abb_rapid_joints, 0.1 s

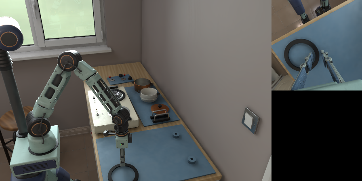R joints -11 28 -35 119 25 40 -29, 425 -127 50, 0 0 -100, 19 98 0, 34. Torso joints 353. Base. Camera 253 -1064 1009, 22 84 -49, 97 -25 0
MoveAbsJ [-11.5,28.5,-34.7,119.2,25.1,39.5,-28.5], vmax, fine, tool0;
g_MoveTo 33.5;
Set_torso [352.6];
Set_base [0.0,0.0,0.0];

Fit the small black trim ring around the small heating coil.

MoveAbsJ [-11.3,28.7,-34.4,119.4,25.4,39.1,-28.7], vmax, fine, tool0;
Set_base [0.0,0.2,0.0];
